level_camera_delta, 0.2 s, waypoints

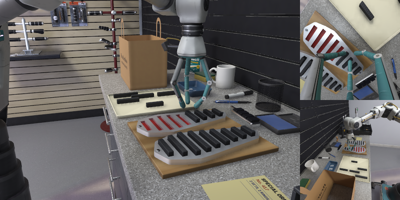R 117 265 725, 0 100 0, 85 0 53, 30, tips 0 -22 200, 19 11 199, -18 11 200. Base. Camera 323, 0 33 94, 100 1 0

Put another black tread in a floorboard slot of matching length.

R485499569500459500501t500500500i500501500m500501500 B500500500
